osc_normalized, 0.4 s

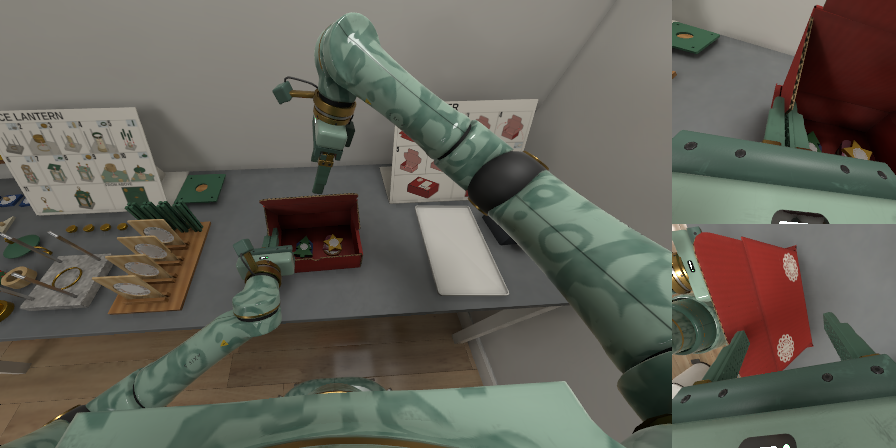R 529 18 259, -2 26 -97, 100 4 -1, 91. L 479 138 108, 96 5 -28, 6 -100 2, 2. Base. Head -3 53. Camera 158 -2 571, 60 -3 -80, -5 -100 0

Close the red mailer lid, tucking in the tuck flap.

[-0.190, 0.005, -0.242, 0.000, 0.000, 0.000, -0.64, 0.000, 0.000, 0.000, 0.000, 0.000, 0.000, 1.00, 0.000, 0.000, 0.000, 0.000, 0.000]
